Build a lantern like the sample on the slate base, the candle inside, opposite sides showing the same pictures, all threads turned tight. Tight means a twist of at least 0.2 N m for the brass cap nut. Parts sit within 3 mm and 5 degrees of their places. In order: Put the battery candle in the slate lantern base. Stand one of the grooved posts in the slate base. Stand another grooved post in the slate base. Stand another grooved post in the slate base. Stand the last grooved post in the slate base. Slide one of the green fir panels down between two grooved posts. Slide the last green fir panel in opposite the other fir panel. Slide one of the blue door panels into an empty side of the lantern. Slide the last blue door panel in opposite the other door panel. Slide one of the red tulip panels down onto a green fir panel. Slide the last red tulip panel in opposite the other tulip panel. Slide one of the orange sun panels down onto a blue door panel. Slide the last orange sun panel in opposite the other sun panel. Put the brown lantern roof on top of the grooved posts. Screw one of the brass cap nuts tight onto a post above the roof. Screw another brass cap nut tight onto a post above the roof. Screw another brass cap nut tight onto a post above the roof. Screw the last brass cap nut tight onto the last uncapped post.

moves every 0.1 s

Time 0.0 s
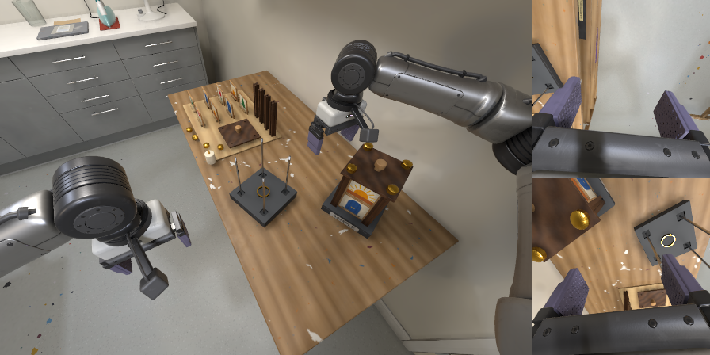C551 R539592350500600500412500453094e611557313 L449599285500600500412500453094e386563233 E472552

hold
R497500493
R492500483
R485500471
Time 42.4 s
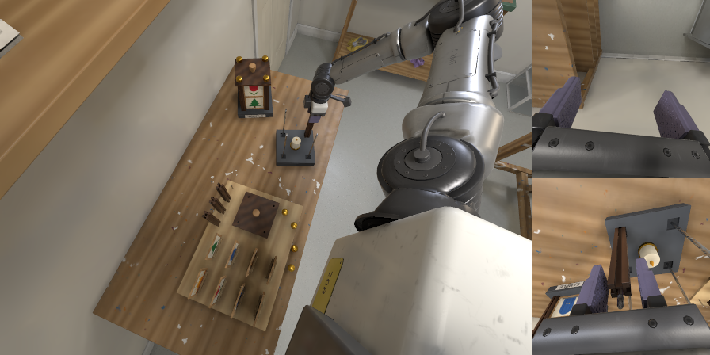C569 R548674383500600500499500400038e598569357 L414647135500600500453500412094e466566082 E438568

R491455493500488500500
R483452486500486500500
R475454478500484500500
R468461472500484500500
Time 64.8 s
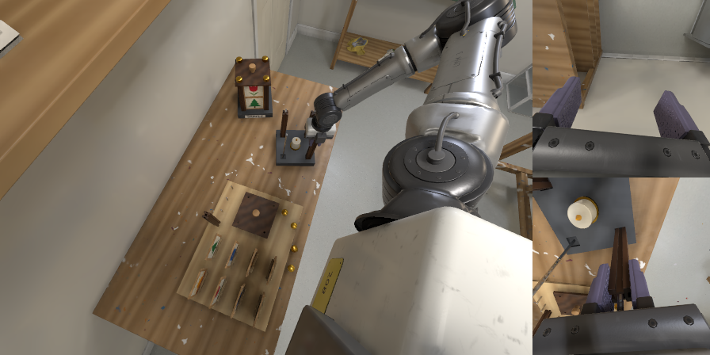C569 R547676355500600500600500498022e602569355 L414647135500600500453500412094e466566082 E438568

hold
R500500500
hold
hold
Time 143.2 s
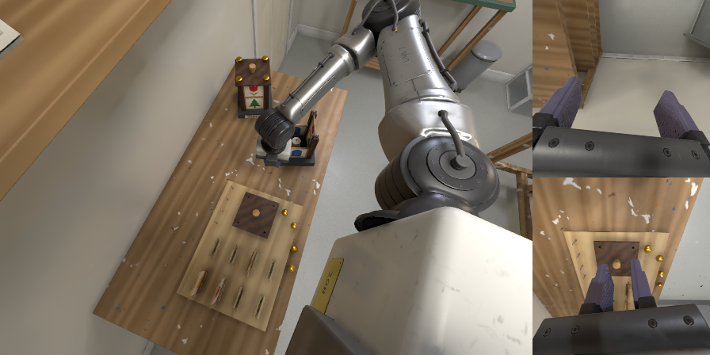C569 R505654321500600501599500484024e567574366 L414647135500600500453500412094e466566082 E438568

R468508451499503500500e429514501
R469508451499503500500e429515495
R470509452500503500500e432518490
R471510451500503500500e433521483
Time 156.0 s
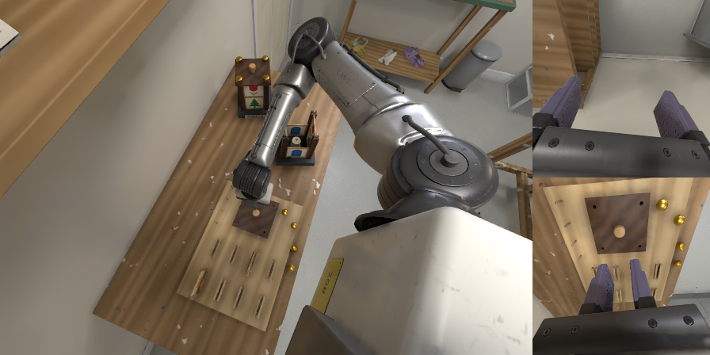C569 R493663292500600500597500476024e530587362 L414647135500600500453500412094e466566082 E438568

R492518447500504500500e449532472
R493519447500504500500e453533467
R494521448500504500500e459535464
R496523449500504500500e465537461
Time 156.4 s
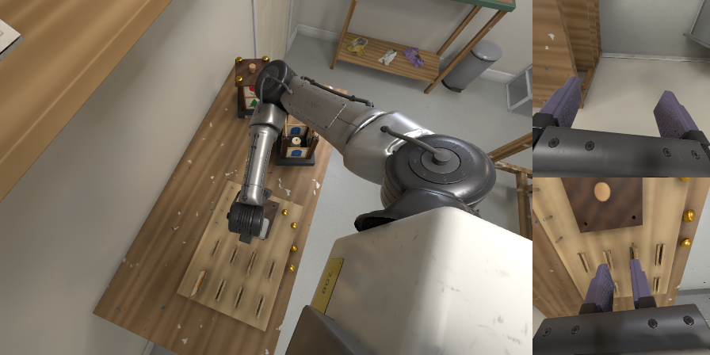C569 R490671270500600500596500470024e510602348 L414647135500600500453500412094e466566082 E438568

R497525450500504500500e471537460
R497526453500503501500e477535459
R498525463499503501500
R500523475
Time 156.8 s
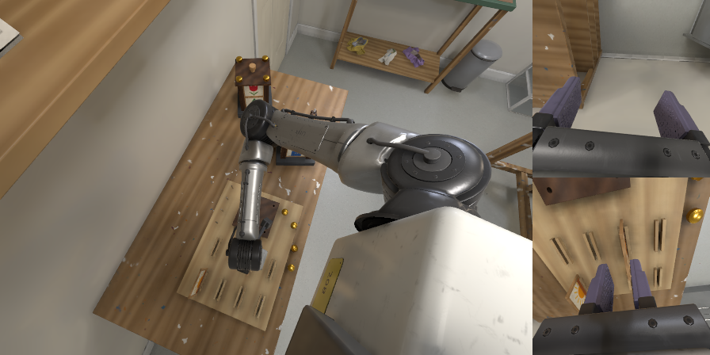C569 R489682252500600500594500466024e500616332 L414647135500600500453500412094e466566082 E438568

R500514489500501500500
R500505497
hold
hold
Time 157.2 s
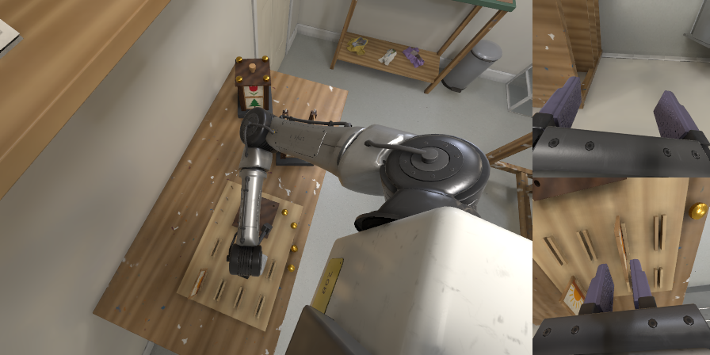C569 R489684251500600500594500465024e500619329 L414647135500600500453500412094e466566082 E438568

hold
hold
R500515500
R500529500
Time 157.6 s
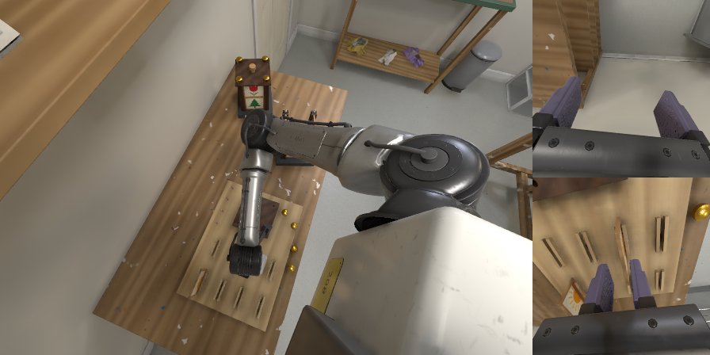C569 R489686251500600500594500465024e500620329 L414647135500600500453500412094e466566082 E438568

R501531499
R501523500
R500512500
R500504500
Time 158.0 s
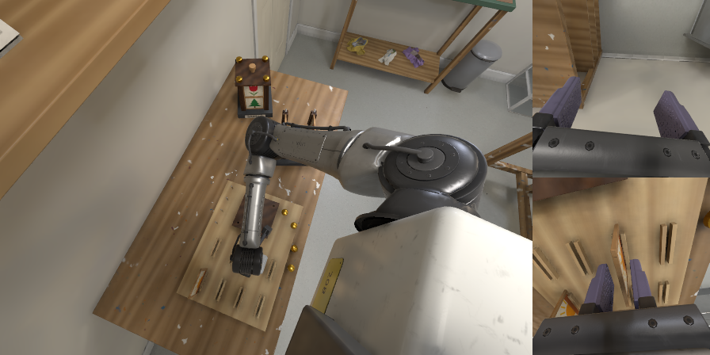C569 R489696251500600500594500466024e503624327 L414647135500600500453500412094e466566082 E438568

hold
R500500500500500500476
R500500500
hold
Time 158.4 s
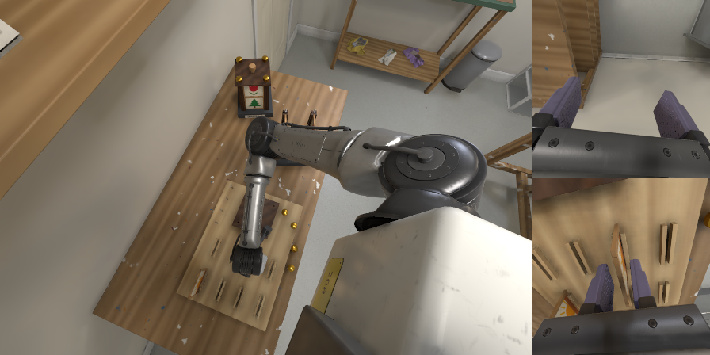C569 R489696251500600500594500466021e503624327 L414647135500600500453500412094e466566082 E438568

hold
hold
hold
hold
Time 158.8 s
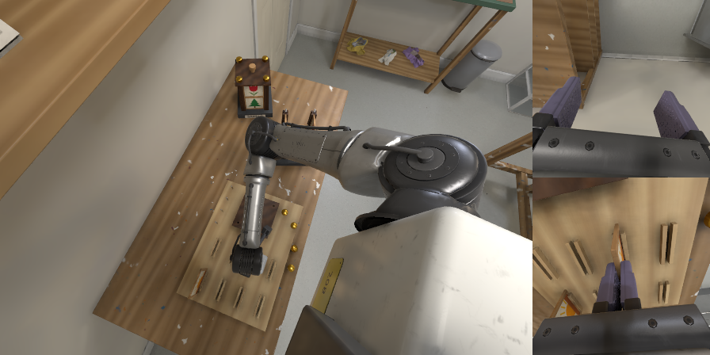C569 R489696251500600500594500466004e503624327 L414647135500600500453500412094e466566082 E438568

hold
hold
hold
R500488500
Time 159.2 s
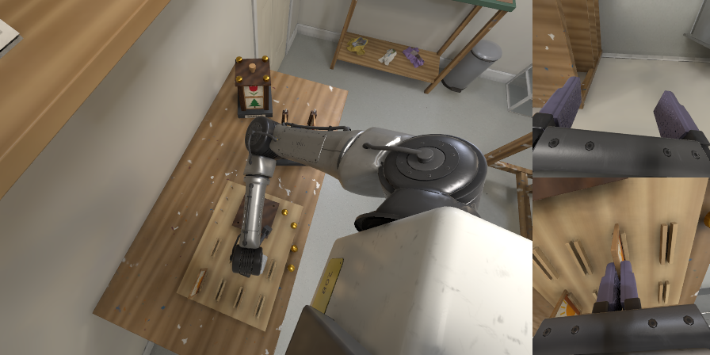C569 R489696251500600500594500466004e503624327 L414647135500600500453500412094e466566082 E438568

R500476502500501500500
R499471510500504500500e498484514
R499473519500508500500e504482521
R499473533500511500500
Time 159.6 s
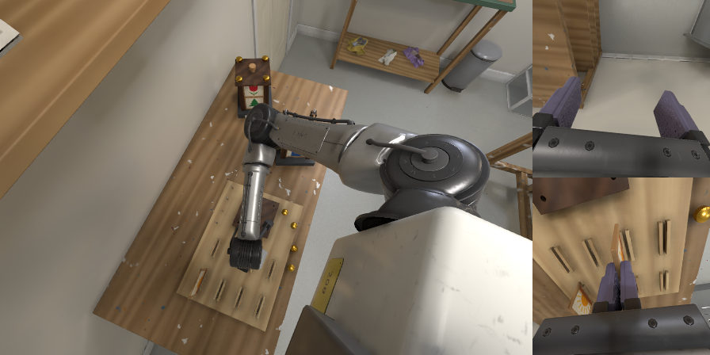C569 R489684256500600500591500458004e503618332 L414647135500600500453500412094e466566082 E438568

R500473544500514499500
R502474550500515499500
R504475550500516500500
R506476550500515500500
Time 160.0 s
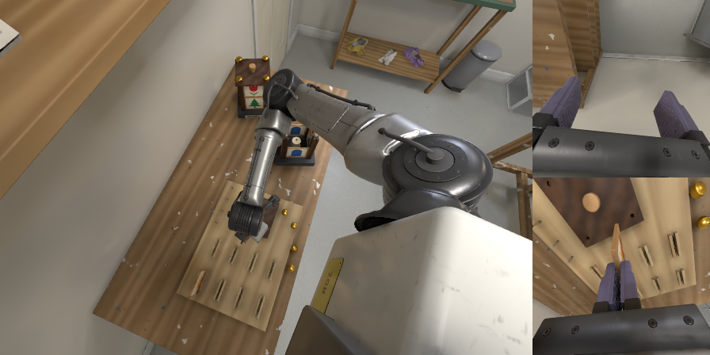C569 R490673276500600500580500440004e515608348 L414647135500600500453500412094e466566082 E438568

R507477551500515500500e543469533
R510478551500515500500e546467530
R512479551500516500500
R515479550501516500500
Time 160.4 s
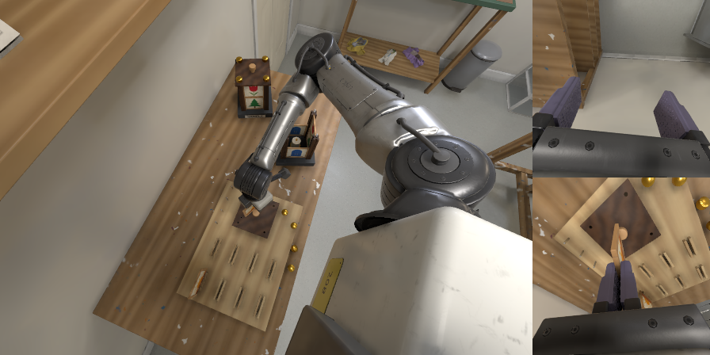C569 R493665295500600500567500426004e535595361 L414647135500600500453500412094e466566082 E438568

R517479549500515500500
R520480549500515500500
R522481548500515500500
R525481547500515500500
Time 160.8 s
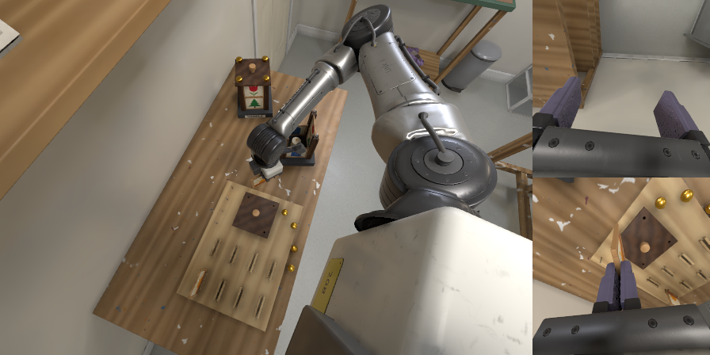C569 R503656317500600500546500411004e560583366 L414647135500600500453500412094e466566082 E438568

R526481546500515499500
R529482545501516499500
R531483543501516500500
R534484541500515500500
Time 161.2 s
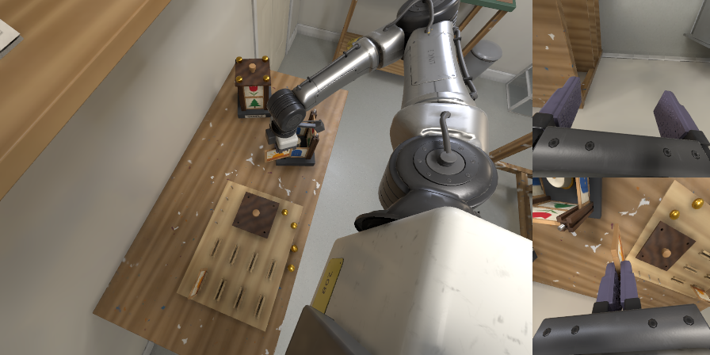C569 R515648336500600500525500403004e584574363 L414647135500600500453500412094e466566082 E438568

R536485541500515500500
R537486540500515500500
R538488537500515500500e544487476
R533493529500512500500e535492479
